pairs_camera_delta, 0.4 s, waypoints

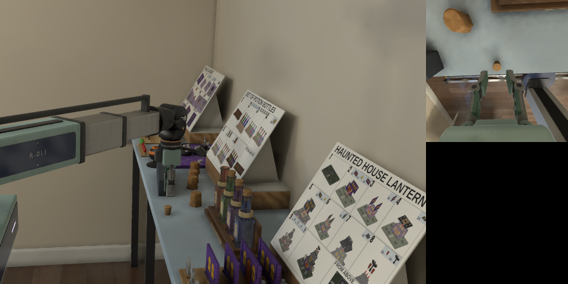R -132 145 1625, -5 97 25, 21 25 -94, 37. Base. Camera 1429, 5 -97 -25

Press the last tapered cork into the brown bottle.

position x=-2 y=+7 z=+2 rotation rx=+0.2 ry=-0.1 rz=+0.1 | base forward=+0 left=+0 turn_left=+0.0
